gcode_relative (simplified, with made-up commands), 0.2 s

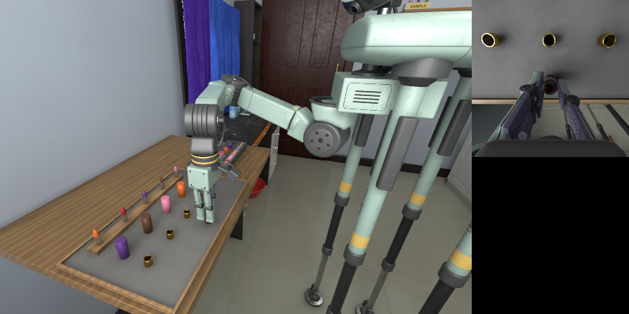R 510 263 42, 0 0 -100, -4 -100 0, 20. Base. Camera 313 681 419, 25 -87 -43, -96 -29 1

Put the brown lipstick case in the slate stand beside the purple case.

G91 G1 X1.0 Y-6.0 Z13.1 A0.0 B0.0 C0.0 S15.7
